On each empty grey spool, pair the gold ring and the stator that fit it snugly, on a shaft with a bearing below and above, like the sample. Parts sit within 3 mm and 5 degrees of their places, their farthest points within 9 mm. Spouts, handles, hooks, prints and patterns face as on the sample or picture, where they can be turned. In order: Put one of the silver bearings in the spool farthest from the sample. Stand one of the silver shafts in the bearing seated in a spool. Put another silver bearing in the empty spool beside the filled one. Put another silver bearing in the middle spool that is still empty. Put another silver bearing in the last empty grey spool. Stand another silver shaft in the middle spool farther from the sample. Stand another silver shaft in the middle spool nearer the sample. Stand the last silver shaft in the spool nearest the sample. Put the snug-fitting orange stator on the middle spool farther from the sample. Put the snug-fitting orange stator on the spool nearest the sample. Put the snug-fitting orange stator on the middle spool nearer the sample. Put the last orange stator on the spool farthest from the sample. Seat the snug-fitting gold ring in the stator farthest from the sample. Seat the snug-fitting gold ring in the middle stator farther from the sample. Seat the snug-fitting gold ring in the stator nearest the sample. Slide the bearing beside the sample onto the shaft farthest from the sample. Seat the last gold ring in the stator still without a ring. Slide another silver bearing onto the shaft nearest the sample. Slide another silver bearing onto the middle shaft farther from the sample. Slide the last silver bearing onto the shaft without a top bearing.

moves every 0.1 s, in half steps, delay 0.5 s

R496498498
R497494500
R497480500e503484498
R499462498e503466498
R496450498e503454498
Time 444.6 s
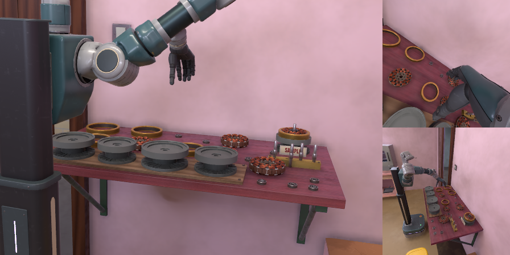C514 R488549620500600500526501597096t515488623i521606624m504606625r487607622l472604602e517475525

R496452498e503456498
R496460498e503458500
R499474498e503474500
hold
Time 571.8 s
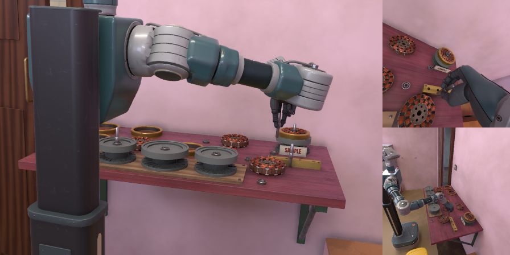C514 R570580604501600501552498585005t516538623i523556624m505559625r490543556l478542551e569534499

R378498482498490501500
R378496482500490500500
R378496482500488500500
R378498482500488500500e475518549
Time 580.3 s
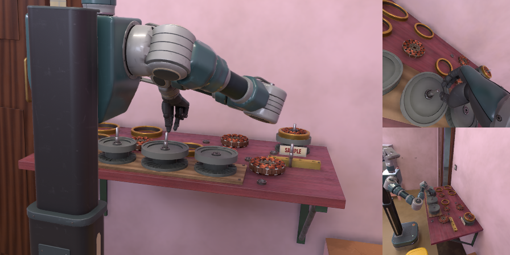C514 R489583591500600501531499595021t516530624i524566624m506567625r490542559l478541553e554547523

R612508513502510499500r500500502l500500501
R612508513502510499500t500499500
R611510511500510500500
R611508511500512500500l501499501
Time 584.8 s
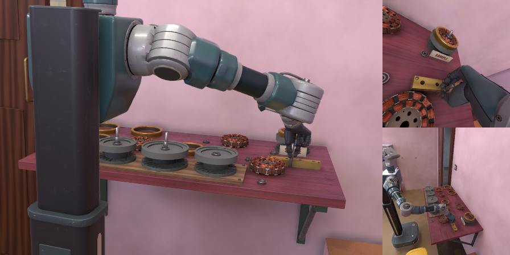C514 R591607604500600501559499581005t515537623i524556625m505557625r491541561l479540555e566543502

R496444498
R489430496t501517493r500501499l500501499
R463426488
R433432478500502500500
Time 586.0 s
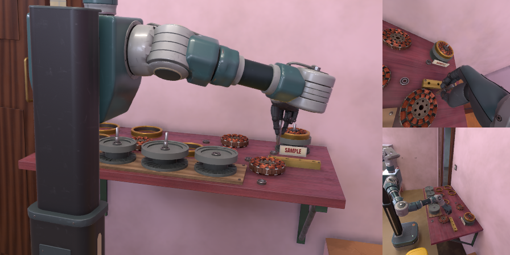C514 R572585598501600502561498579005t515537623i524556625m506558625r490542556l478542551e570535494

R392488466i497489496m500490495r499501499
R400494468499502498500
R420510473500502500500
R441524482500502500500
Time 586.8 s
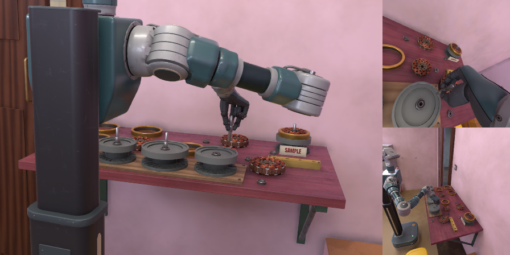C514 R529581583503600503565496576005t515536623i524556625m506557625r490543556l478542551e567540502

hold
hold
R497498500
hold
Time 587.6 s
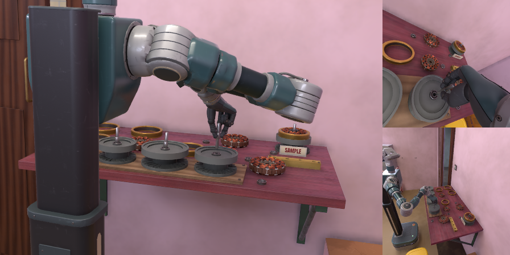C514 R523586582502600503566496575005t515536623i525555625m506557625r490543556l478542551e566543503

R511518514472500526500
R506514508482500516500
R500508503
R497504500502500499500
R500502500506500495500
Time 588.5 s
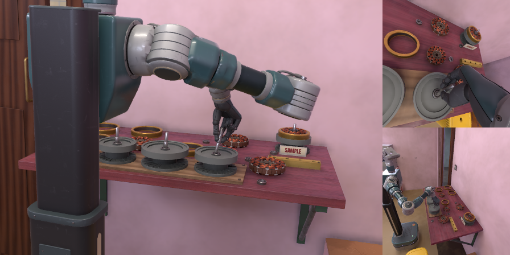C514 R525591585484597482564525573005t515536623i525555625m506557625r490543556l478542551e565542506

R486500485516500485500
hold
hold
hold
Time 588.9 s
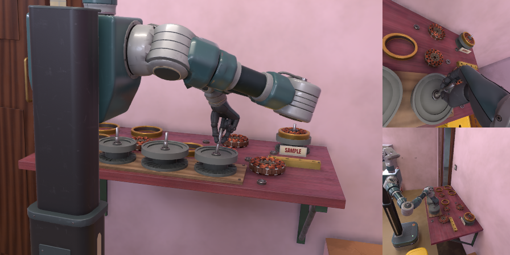C514 R524591583496600496566506575005t515536623i525555625m506557625r490543556l478542551e565543504

R499506498497500502500
R499510498496500505500
R498518497496500505500
R498522497t501512496i498493497m500493497
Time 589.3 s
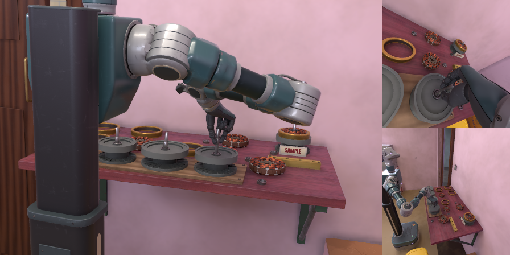C514 R523591582502600503566496575005t515536623i525555625m506557624r490543556l478542551e565544503

R498520497t500504499i499498499m500498499
R498510497t500499500i500501500m500501500
R498482497t500499500i500501500
R498458497t501502500i499499500r500497510l501497509
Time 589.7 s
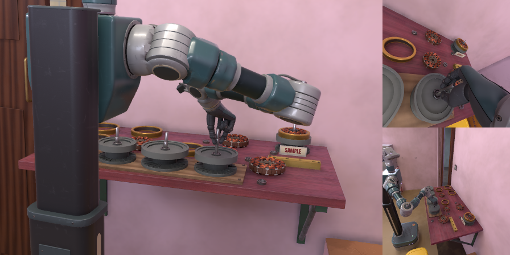C514 R523592582500600502566499575005t515536623i525555625m506557624r490543556l478542551e565544503

R496458498t501511497i498494498m500495498r500498508l501498507
Rt502520493i497490496m500491496r500499504l500499503
Rt502518493i498490496r500500497l501501498
Rt501512496i498494498m499494498r500500497
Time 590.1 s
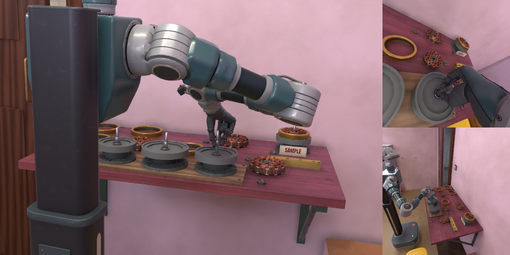C514 R523592582499600501566500575009t515534624i525557625m506559625r490543556l478542551e565545503

R497500500i498494498m499493497r500501497l501501498
R499502498r500501497l500500498
R499512498t502511496i499494498m500494497l500500498
R499520498t502509497i499495498m500495498r500501497l500500498e500500497
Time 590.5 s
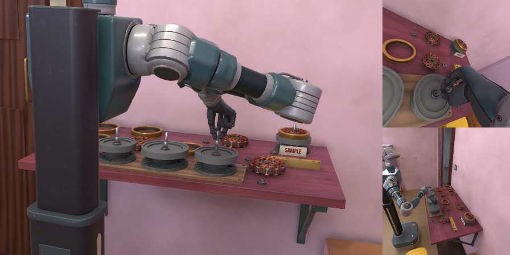C514 R523588582499600501566500575001t515539623i524554624m507557624r490541562l478540556e565543503

R498530497l500501498e500502497
R498534497t501509497
R496536495t500508497i499496499r500501499l500501499
R496536495m500496499
R496538495497500500500t500509497
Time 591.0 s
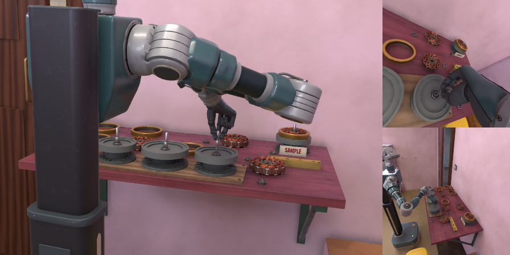C514 R523588582500600502566499575000t515540623i523554624m506556624r490541558l479540553e565543503

R496538495
hold
R496524495
hold
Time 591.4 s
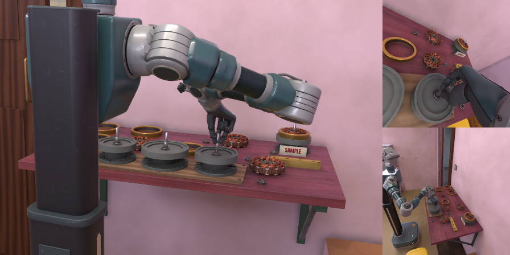C514 R523592582500600502566499575000t515539623i523553624m506556623r490542556l478541551e565544503

hold
R496518495t501506498i500498499m500498500
R496512495t500501500i500501500m500499500
R496506495t500499500m500501500
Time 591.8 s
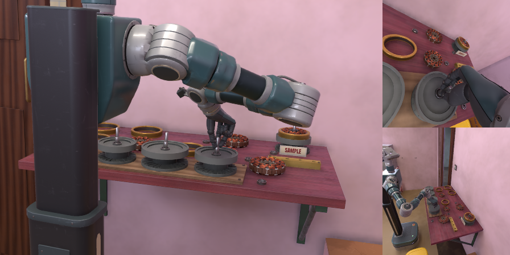C514 R523595582500600502566498575001t515538623i523552624m505555622r490543556l478541551e565545503

R498496497t500498500i500502500m500502500
R498476497t500498500i500502500m500503501
R496458498t500497500i500503500m500503501
R495450496t500493500i501511500m500509501r500500503l500499501
R496456498i501513501m501510502r500499504l501498505
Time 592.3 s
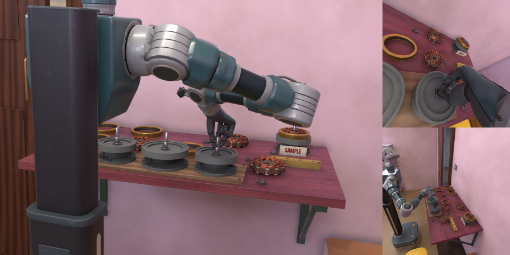C514 R523595582500600501566499575002t515537624i523553624m505555622r490543556l478541551e565545503

R498468497t500495501i500509501m501509502r500498507l500499504
R498482497m501502502
Rm500499501r500500503l500500502
Rr500500502
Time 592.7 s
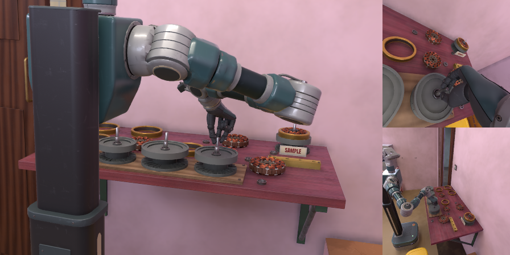C514 R523589582500600501566500575011t515533624i524558624m505560623r490543556l478541551e565543503

Rr500500502
Rl501500502
Rr500500502
Rr500499501
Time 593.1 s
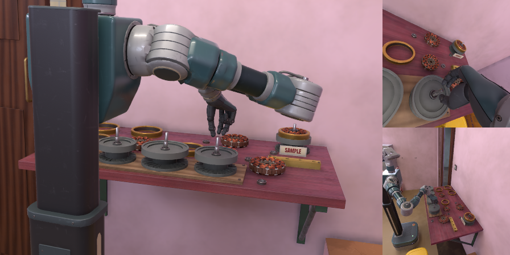C514 R523584581500600501566500575024t515528625i524567625m506567625r490541563l478540556e566542504

Rt500498500i500503500m500501500l500500501
Rt499483502i501520500m500511501r500500503l500500502
Rt499461498i500543494m500532498r498509529l500499514
Rt500446487i498550487m499548491r496543548l497518540
Rt499455483i496540484m498550483r494580537l493560540
Rt500472483r496578512l490581513
Ri499511492r502550491l493567485
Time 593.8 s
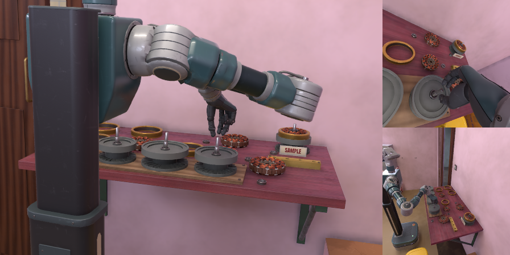C514 R523584581500600501566500575026t515527625i524568625m506567625r490540566l479540559e566542504

Rt501495495m499506496r503519491l498529483
Rr502508495l500509492
R500496510r501504498l501502498
R505492529500496500500l500503497
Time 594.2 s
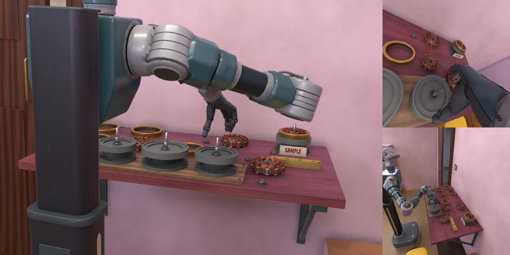C514 R523584581500600501566500575096t514471614i521622613m505620615r485597616l474574605e566542504

R509498556500492500500l500502497e494494525
R515516579500490500500
R517532595500488500500
R519540601501488502500
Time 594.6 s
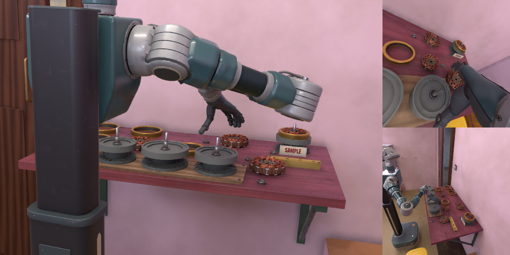C514 R523584581500600500566500575096t515464606i521629607m504630608r487630605l469623586e566542504

R520542600503488500500t500505505i500495505m500494505r500493505l502495506
R518542594503488500500t500511509i500489509m500488509r500488510l502490510e471512547
R515546576502490499500t500512509i500488510m500488510r500487510l501490510
R511548554502492499500t500510506i500488508m500489508r500489508l500495505
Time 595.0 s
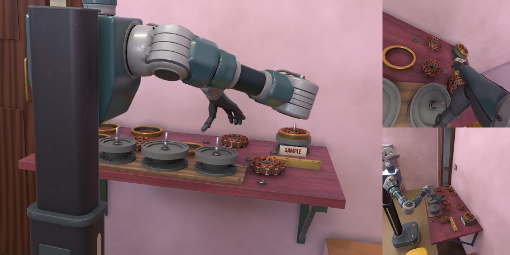C514 R526586594500600500562500579096t515464606i521629607m504630608r488631605l470623586e563543511

R506546531t500506504i500495504m500495504r500494504l500498502
R501534514t500504502i500496502m500496502
R498520504t500501502i500501500m500499500
R497508500t500499499i500495502m500496501
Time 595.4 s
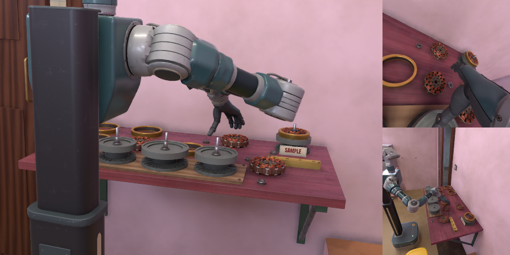C514 R530595615499600500555501584096t515470612i521622613m504623615r488623611l472615594e556546521

Rt500495498i500499501m500499501
Rt500501500
Rt500510503i500496501m500499500
Rt500502501i500501500m500501500
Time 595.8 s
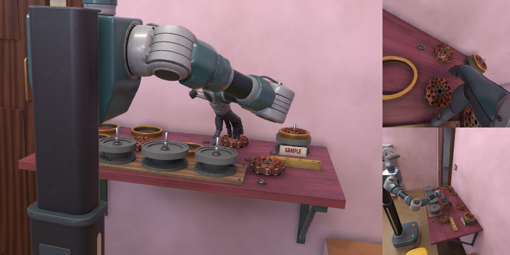C514 R531603621499600500552500585096t515479618i521614619m504615620r488615617l472611597e553549524

Rt500501500i500501499
Rt500497499i500503499
hold
R499512498
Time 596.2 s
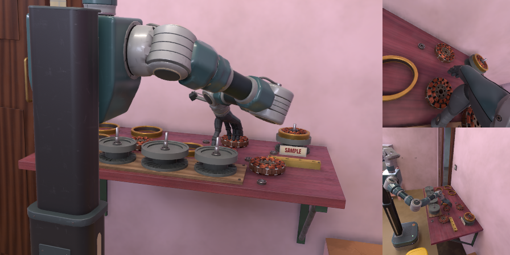C514 R531604621499600501553500585096t515478618i521613620m504613621r488615617l472611597e553549523

R499538498502498499500
R499552498
R499548498
R497532500t500504503i500494503m500494503r500495503l500496503
R497520500
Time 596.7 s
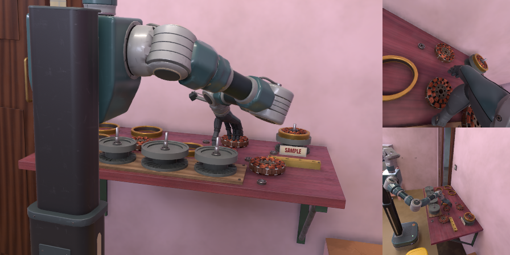C514 R531604621499600501553500585096t515481619i521614620m504614621r488615617l472611597e553549523

R497508500t500505503i500495503m500494503r500495503l500494504
R499502498t500506503i500496503m500495502r500495502l500493504
Rt500507503i500501500m500495501r500495502l500495503
Rm500495501r500495501l500498501
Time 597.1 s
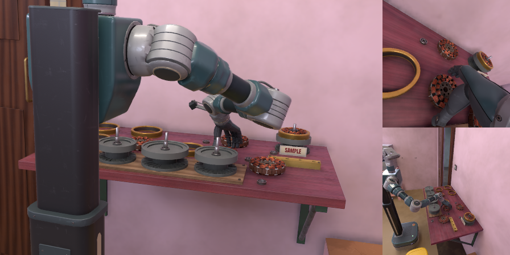C514 R532613621500600501552499586096t515480619i521614620m504614621r488615617l472611597e551553523

Rt500504501m500495500r500496500
Ri500496502m500499500r500494500l500499501
Rt500513503i500489504m500497500l500498502
Rt500526504i500483505m500493501
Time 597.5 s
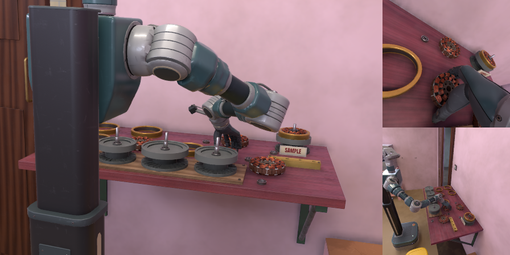C514 R532615622500600501552499586096t515487623i521610622m504607625r488608621l472603603e551554523

Rt501536503i499480505m500490501
Rm500490501
Rt501534502i499480505m500488501r500494501l500501500
hold
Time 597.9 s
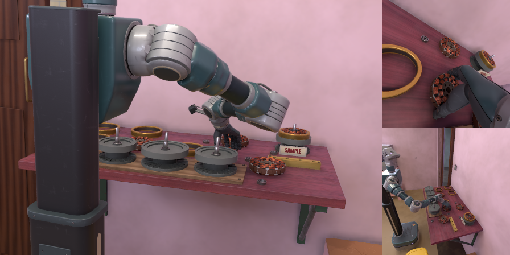C514 R532615622500600501552499586096t515491624i521608623m504604625r488601621l472602603e551554523

hold
hold
hold
hold
hold
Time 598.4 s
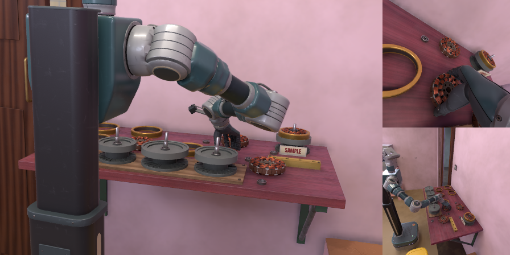C514 R531615621500600501552499586095t515495625i521606624m504603625r488599622l472599605e551554523

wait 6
R499498498
R499496498
R497492500
R497488500t499533502
R497482500
R497476500
R494468499e506482505
R493458498500498500500
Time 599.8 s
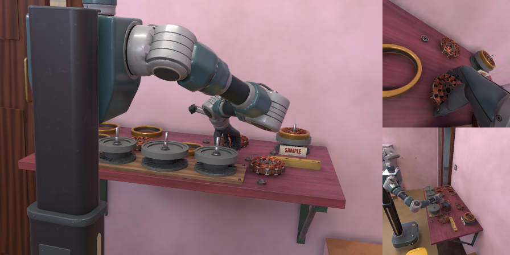C514 R531615621500600501552499586094t515495625i521606624m504602626r488598622l472599605e551554523

R488448497499496498500
R477442492499494498500
R454444489500490500500
R436446485500484500500i499482504
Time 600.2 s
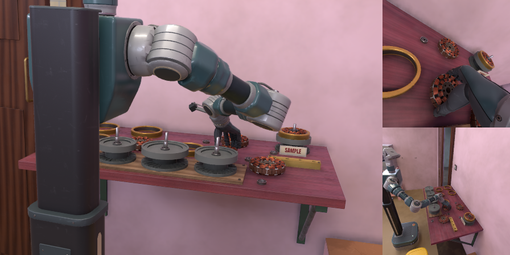C514 R531612621500600501552499586094t515494625i521605624m504602626r488598622l472599605e552552523

R422452479500480500500
R416454478500478500500
R413454478500478500500e495488516
R414454480500478500500e493486520
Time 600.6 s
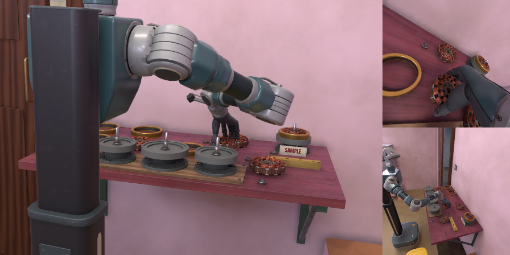C514 R527602620500600501548499588094t514494625i521605624m504602626r488598622l472599605e554548523

R415456477500478500500e490490520
R415456477500478500500e485492524
R413458478500478500500e482494526
R413462478499476498500e480492530
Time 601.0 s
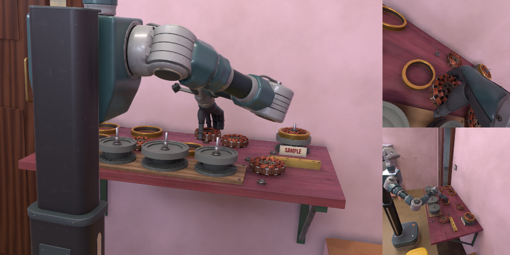C514 R511593616500600501535499594095t514493624i521606624m504601626r488598622l472599605e553547525

R409470476500476500500e476494531
R409478476500476500500e471498532
R406484476500476500500e467504533
R406488476500476500500t501535502i498483504r501497500e465502534
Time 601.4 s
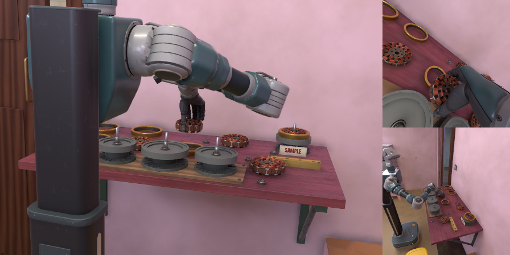C514 R494585611500600501520499598095t514493624i521606624m504601626r488598622l472599605e550545530

R406490476500476500500
R409490476500476500500
R412490476500478500500
R419492479500478500500
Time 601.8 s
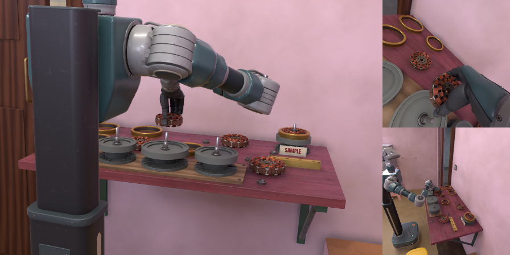C514 R476581607500600501502499600095t514493624i521606624m504601626r488598622l472599605e545545536

R428492481500480500500
R437494483500484500500
R444496485500486500500
R452500486500488500500
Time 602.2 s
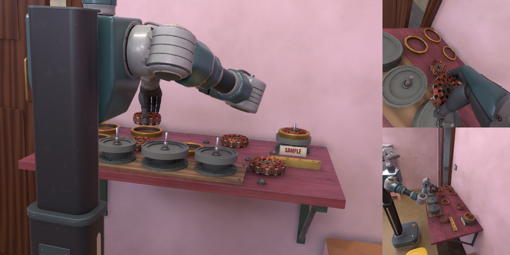C514 R457580602500600501486499599095t514493624i521606624m504601626r488597622l472599605e536546543

R462504489500490500500e481500512
R471506492500494500500e486500508
R481504494500496500500e489500506
R486502495e494502502
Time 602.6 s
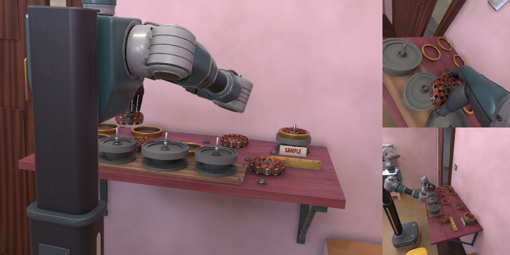C514 R444580599500600501474499596095t514493624i521606624m504601626r488597622l472599605e529547548

Rt502534502r501496500e498500501
hold
hold
Ri499484504r500498500
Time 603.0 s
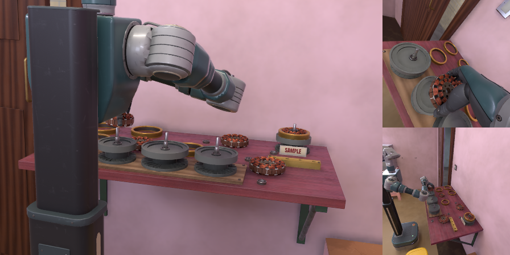C514 R438581597500600500468500595095t514493624i521606624m504601626r488597622l472599605e525548550

hold
hold
R495508506
R494520512
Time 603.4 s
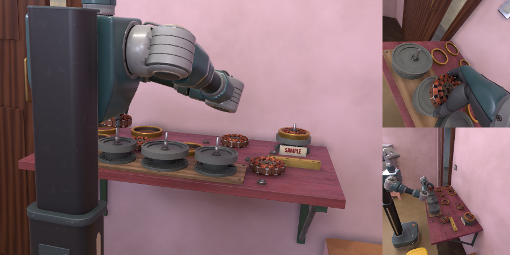C514 R438582597499600500468499595094t515493624i520605624m504601626r488597622l472599605e525548550

R494522509
R497512502502498499500t500534502
R496508498
R499508498
R499504498
hold
